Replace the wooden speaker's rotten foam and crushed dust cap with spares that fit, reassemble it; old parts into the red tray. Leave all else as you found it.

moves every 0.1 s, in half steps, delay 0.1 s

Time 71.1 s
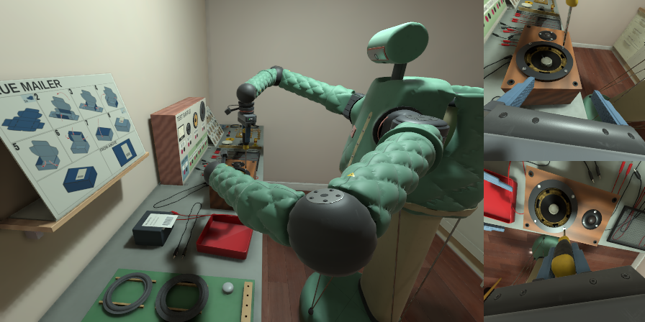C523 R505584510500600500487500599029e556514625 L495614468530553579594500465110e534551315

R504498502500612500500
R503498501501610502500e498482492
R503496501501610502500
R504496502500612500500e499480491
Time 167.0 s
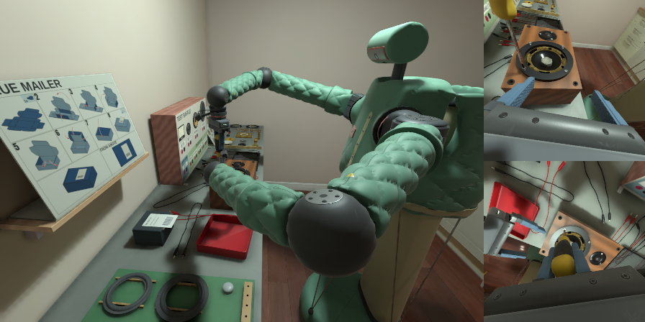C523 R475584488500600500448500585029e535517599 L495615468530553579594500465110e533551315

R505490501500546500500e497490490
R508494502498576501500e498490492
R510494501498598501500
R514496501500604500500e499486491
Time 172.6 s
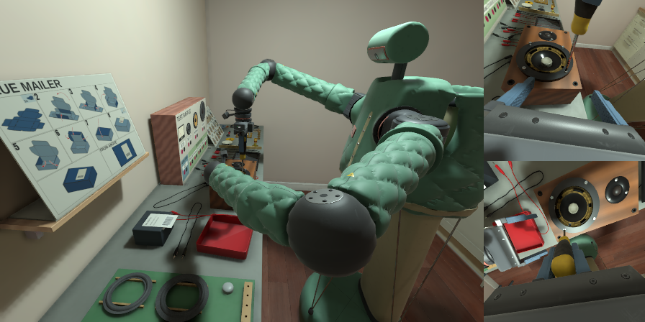C523 R501586484500600499508501600029e540509603 L495614468530553579594500465110e533551315

R503502501500392500500
R503502501500390500500e488534500
R504498502500410500500
R504490502498454501500
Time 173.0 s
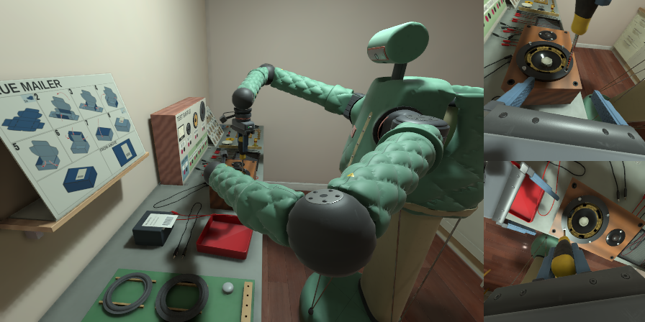C523 R501586484501600500442500581029e539513603 L495614468530553579594500465110e533551315

R504486502500510500500
R503488501500564500500e499484491
R503492501500598500500e501478490
R501494502500608500500e501480490
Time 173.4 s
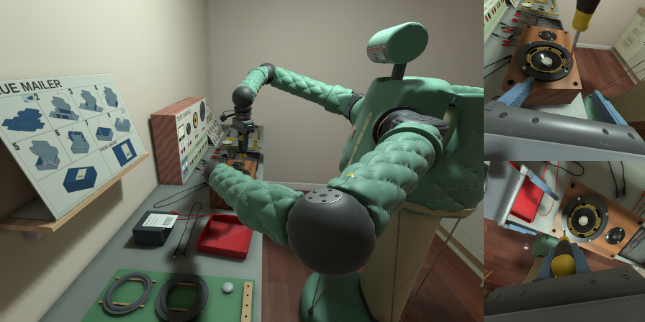C523 R501585484501600500470500596029e540510603 L495614468530553579594500465110e533551315

R502498503500608500500
R502498503499610503500e501480490
R502498503501612502500
R503494501500610500500e500474484
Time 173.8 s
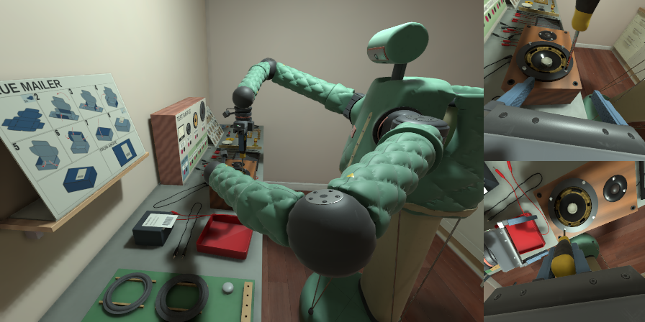C523 R501585484500600500551500586029e541504602 L495614468530553579594500465110e533551315

R504496502498610501500
R504496502498608501500e504474486
R504498502500610500500
R501496502500608500500e500472481
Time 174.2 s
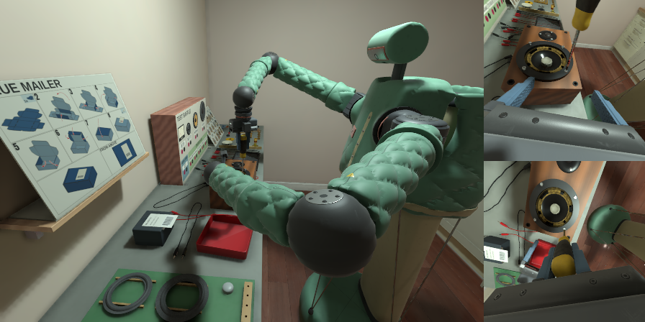C523 R501585484500600499596500530029e543498600 L495614468530553579594500465110e533551315

R503496501500610500500
R504496502500610500500e504470479
R504496502501610502500
R504496502501610502500e504466475
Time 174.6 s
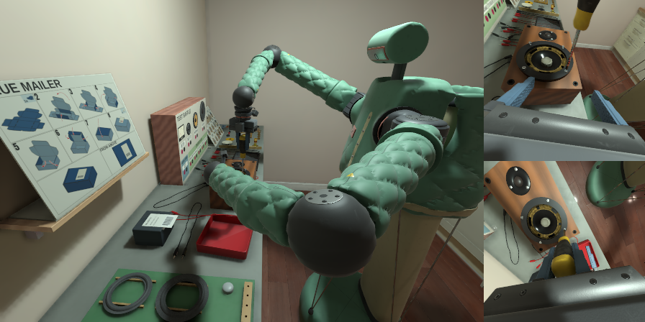C523 R501585484500600500586500449029e545490597 L495615468530553579594500465110e533551315

R504496502498610501500
R503496501498612501500e505464469
R503498501500616500500
R503496501500614500500e506458459
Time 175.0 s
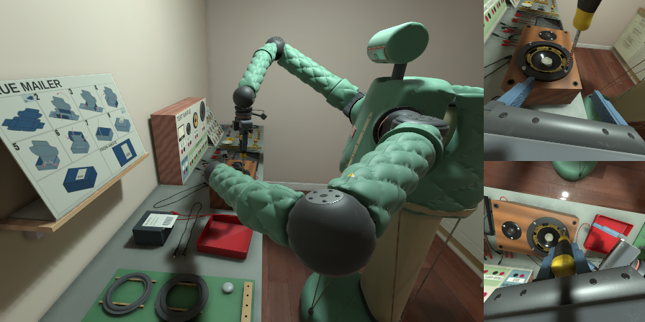C523 R502585484500600500507500400029e549477590 L495614468530553579594500465110e533551315

R503496501500614500500
R504496502501616502500
R504496502501614502500e510456450
R501502502500584500500
